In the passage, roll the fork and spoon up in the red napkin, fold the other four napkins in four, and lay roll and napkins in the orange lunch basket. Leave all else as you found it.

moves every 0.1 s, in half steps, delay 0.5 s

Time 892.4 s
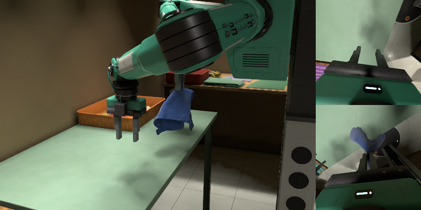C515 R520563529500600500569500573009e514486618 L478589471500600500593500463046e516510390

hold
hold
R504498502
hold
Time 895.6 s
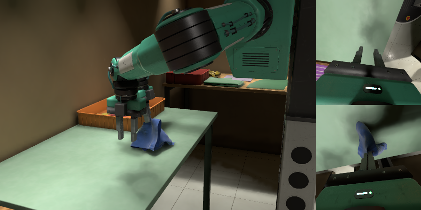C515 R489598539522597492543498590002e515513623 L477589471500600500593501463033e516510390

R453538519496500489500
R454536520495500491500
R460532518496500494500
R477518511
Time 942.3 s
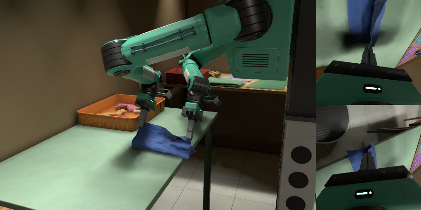C515 R530611528480586454466450421002e542552644 L482607552480586453466449421002e470528493

R506516505491500505500 L505522512492502503500
R506514505494500504500 L507520508495500502500
R505510503495500502500 L508514506496500503500
R502504501 L504506502
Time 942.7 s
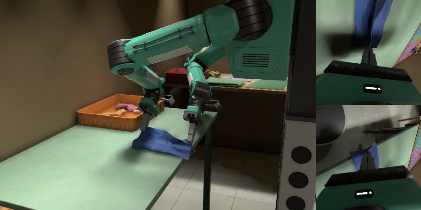C515 R531615530476581447468442426002e549555650 L484614555476581446468441426002e473529504

hold
hold
L501498498498500499500
hold
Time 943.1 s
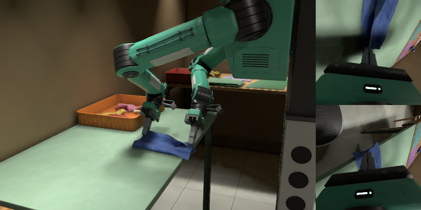C515 R532619532474577442469437429002e556558653 L485619558474577442469437429002e476533510

hold
hold
hold
R502500496 L501500498
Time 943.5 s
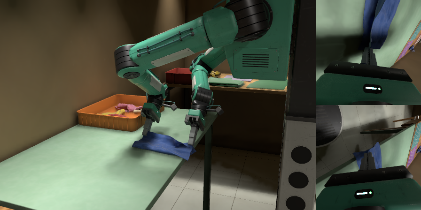C515 R532619532474577441469436430002e557559654 L486619558474577442469436430002e477533511

R500500496 L500500496
hold
R501498498 L501498498
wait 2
R503504499 L503504499
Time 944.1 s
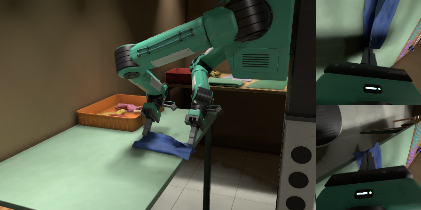C515 R532619532474577441469436430002e557559654 L486619558474577441468436430002e477534512

R503510499500502500500e501500498 L503508499
R503512499 L503510499501500503500
R503510499 L501510498
R503504499499500502500 L501506498
R503500499
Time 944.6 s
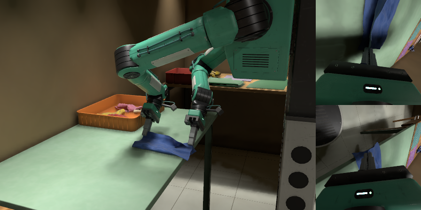C515 R532619532474577441469436430002e557559653 L485619558474577441468436430002e477534512

hold
hold
R500496496500500500510 L500496496500500500510
R497494492500500500520 L499494493500500500520
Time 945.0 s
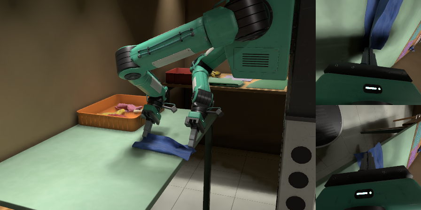C515 R532621532474577442468436430002e557560653 L486622558473576441469436430002e478535512

R496492489 L498492490
R498492490500500500506 L498492490500500500506
R500492491 L498492490
R500492496 L500492496
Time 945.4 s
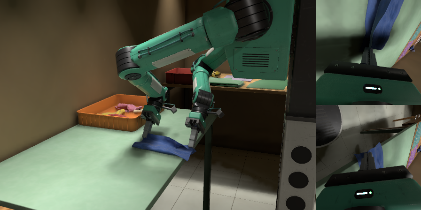C515 R533622532473576441468435430002e558560653 L485622558473576441469436430002e478535512

R507490512 L507490512
R516490530e512480530 L516488530
R521490544e518476540 L523488543
R521490544e523476540 L523490545
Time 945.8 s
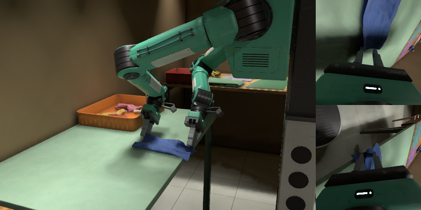C515 R532620530473576441468435431028e557560652 L485621556473577441469436430027e477534511

R514494527 L514494527
R505498507 L505496507
hold
hold
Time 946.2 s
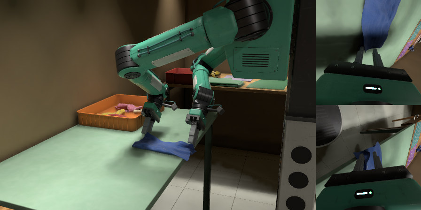C515 R534618534473576441468435430028e558559655 L487619560473576441469436430027e478534513

hold
hold
R503498499
R501488498e497488501 L501488498e499488502
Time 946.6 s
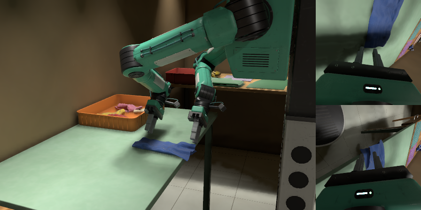C515 R536617539473576441468435431028e562556660 L489618566473576441469435430027e480534518

R501472498e497472501 L501472498e499472502
R501458498e497460501 L501458498e500462500
R502454496e497456501 L502454496e500458500
R502460496e498458499 L502458496e500460500
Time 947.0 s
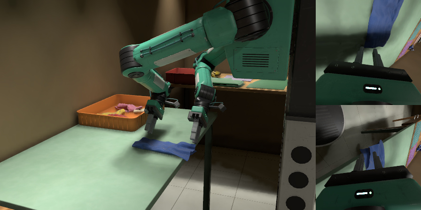C515 R536617539473576441468435431028e562556660 L489618565473576441469435430027e480534518

R501472498e499464497 L501470498e504468502
hold
hold
hold
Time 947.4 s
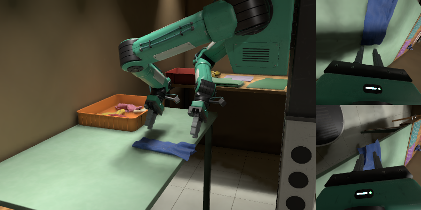C515 R536612539473576441468435431028e562551661 L489613565473576441469436430027e480529518

hold
hold
R503492513504504496500 L506492492508494502500e489484490
R503486530508508488500 L511486487517488502500e478468478
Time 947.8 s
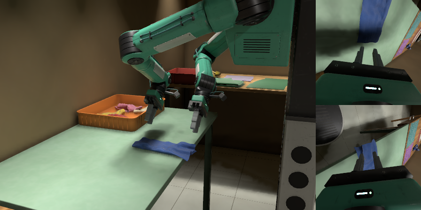C515 R536606539473576441468435431028e562544660 L489607565473576441469435430027e480522518

R505480540510510485500 L511482483523482503500e474472463
R505478545511510483505 L512482479523478503500e476486450
R504478546511512483500 L515482478526476502500e476490444
R503480548512512484500 L515484478526474502504e480498441
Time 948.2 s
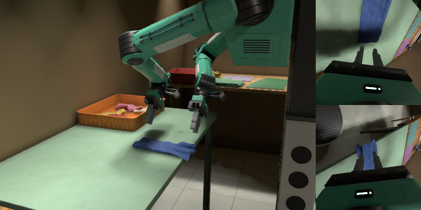C515 R536606539473576441468435431028e562545660 L489607565473576441469436430027e480523518

R503480544512512486500 L515486478523474503500
R501482538511512487500 L516490477521474503500
R500484536508512488500 L516492477520474505500
R498484535508514488505e501472516 L516494477518474504500
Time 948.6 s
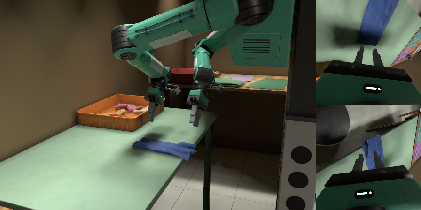C515 R536602549478583449456445429033e561538665 L491603562479585452481448416027e475517511

R500486531509514491500e498474513 L515496478518474504500
R498486530509514491500 L514496476520474505500
R498486530507514490500 L514496476520472505500
R499486529507514490500 L517496475520472505500
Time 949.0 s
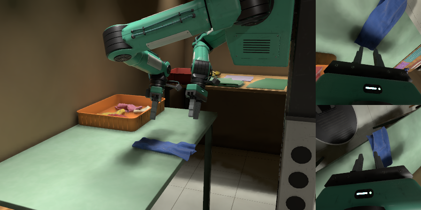C515 R537599557483588457445455430033e561530670 L494601558485592463497462408031e471517498

R497486528506514492500 L517494475520472505500
R497488528508514493505 L517494475520472505506
R498488526508514493500 L517496475520472505500
R498488526506514492500 L517498475519472507504
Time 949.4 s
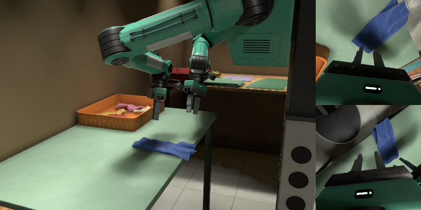C515 R536595566486592464434464434038e562525673 L497600553488596475520477405031e470519487

R498488526506516492500e502478510 L517496475519474507500
R498488526505516494500 L519496476519474507500
R497488523505516494500 L520496477517474506500
R496490522507516495500 L523498476517474506500
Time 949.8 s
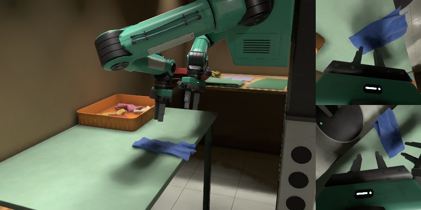C515 R536593572488595471425472440043e564522675 L501599548488598487541493409037e470521475

R496490522507516495500 L523498476517476506500
R497490521505516494503 L524498474514478507500
R497490519505516494500 L525498477514478507500e513514473
R497492519505516494500 L529498478513478509500
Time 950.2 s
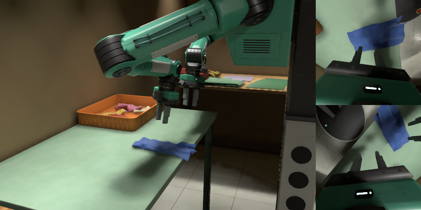C515 R535590578490596476417479449043e565518678 L504598543485599498559507419037e472524464

R496492518505516494500 L530498479513480511500
R494492517504516496500 L535502479510482512500
R494490517506518496500 L541508476513480515500
R494490517507520495500 L546512474515480519500
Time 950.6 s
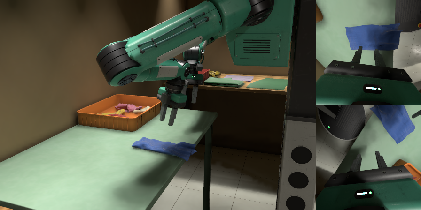C515 R534588583492598481410485458046e567516679 L509598537480598507571519433037e476528455

R495492515505520494500e496490500 L549518473516482521500
R495494515504518496500e497490501 L551524474517484524500
R495494515504518497500e500494500 L553528475518486527500
R496494512504518497500e498496499 L552530476520488528500
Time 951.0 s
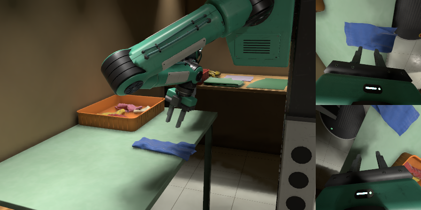C515 R533587586494599485406489468046e567515680 L515598533472595511578529445037e479534451

R496494507504516497500 L546532480517492529500e563562489
R498496504503514499500 L539536484514496529500e579564472
R500498500501514498500 L533546487514498531500e584560466
R503498499500514500500 L528556489514500534500e586552466
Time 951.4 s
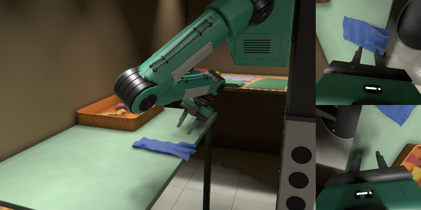C515 R531585590496599490402495483046e567513680 L526603527454587518578550462037e487546450

R503498499500510500500 L524556492514500531500e580542468
R503500499500508500500 L519548494510500525500e571530473
R501500498 L511530496506502514500e542516483
L505510498502502505500
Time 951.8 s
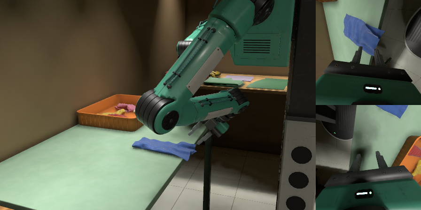C515 R530585592497600492400496493046e567513680 L534609524438575524569567473037e501560447

hold
hold
hold
L501498498
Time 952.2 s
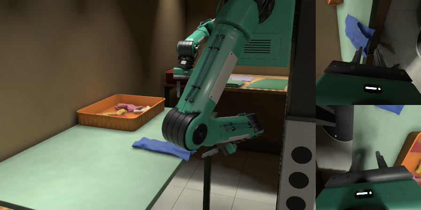C515 R530585592496600493400497502046e567514680 L539622521422555530552583480037e519569441

L501498498500500500508
L497502501
L492504503e503498495
L492504503e505498494
L493504501500498500511e504500496
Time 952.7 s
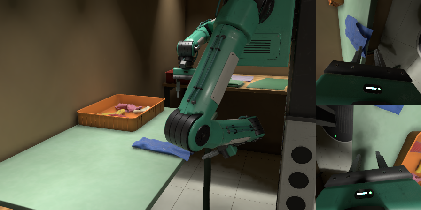C515 R530585592496600493400497502046e567514680 L540622522422554531551584480037e521570440

L492504503e501500498
L492504503
L492504503
L492504503
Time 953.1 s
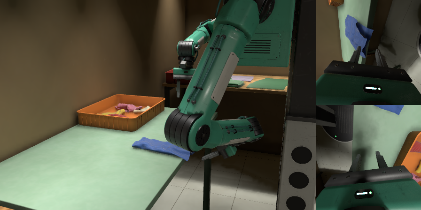C515 R530585592496600493400497502046e567514680 L539623522422554531551584480045e521570440

L492504503
L490504502
L490504502
L491502505
